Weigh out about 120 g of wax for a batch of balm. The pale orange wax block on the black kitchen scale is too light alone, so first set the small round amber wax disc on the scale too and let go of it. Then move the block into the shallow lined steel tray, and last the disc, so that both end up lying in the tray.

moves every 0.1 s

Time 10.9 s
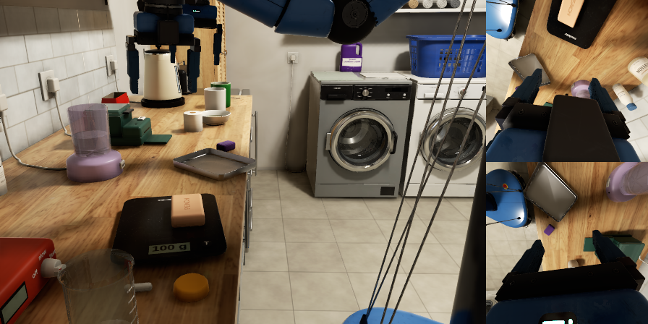C519 R469526509494599492402493484094e546496530 L462531441492600506407495464094e542499437

L500500500500500500497
R500497505500501502500 L502502494499503502500
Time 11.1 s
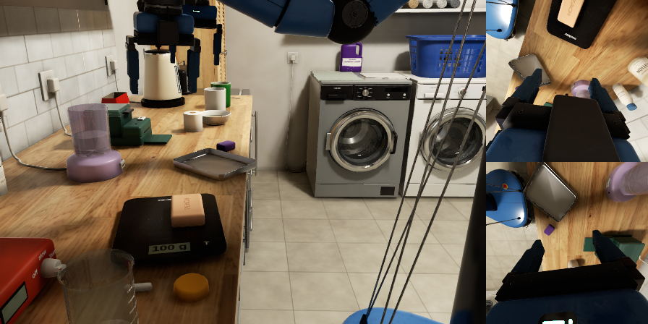C519 R469526509494599492402493484094e545496530 L462531441492600506407495464094e542499437

R500492513501503505500 L505506485497508504493
R500487522502505509500 L508511475494514506500
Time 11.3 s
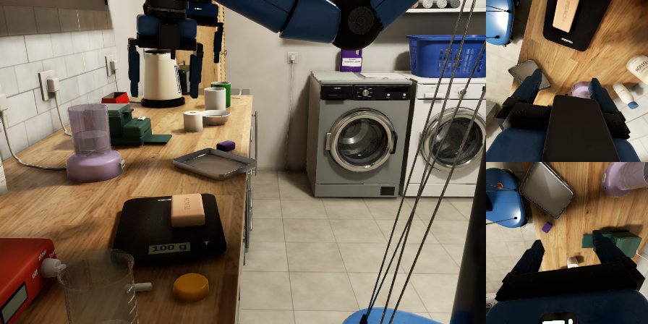C519 R469524513489599493402488487094e547497531 L463533436488599503404490473088e544501436

R499483530502506512500 L511515466491519509490
R499480535502507514500 L513517461489522510500
